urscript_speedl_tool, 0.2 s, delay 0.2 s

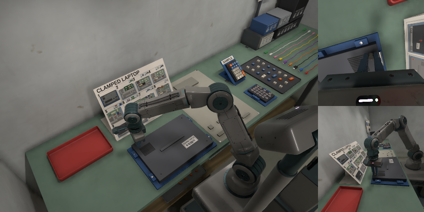R -123 922 615, 0 100 0, -44 0 90, 14. Base. Camera 986, -1 73 68, 100 2 0

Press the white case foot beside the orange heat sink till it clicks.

speedl(in_tool([0.002, 0.000, 0.029, 0.00, 0.00, 0.00]), a=5)
rq_move(254)
set_base([0.000, 0.000, 0.00])
